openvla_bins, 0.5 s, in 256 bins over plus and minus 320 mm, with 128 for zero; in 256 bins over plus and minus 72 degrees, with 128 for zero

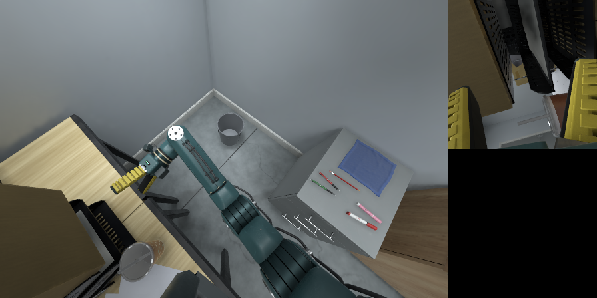R -302 134 472, -67 72 -17, 7 29 96, 92. Base. Camera 660, 0 -36 -93

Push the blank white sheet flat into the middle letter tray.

done
